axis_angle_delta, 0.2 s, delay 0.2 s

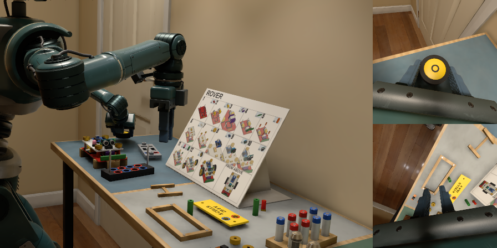R 282 -424 216, 0 -1 -100, 71 71 0, 21. L 487 358 35, 38 64 -67, 86 -51 0, 58. Base. Camera -215 -1393 471, 48 85 -20, 87 -48 5

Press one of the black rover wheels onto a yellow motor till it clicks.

right position: -0.1 0.0 0.0
left position: -2.2 -4.5 6.2; rotation: -0.58 0.52 -0.62 29.9; gripper: 4.8
base: 0.0 0.0 0.0
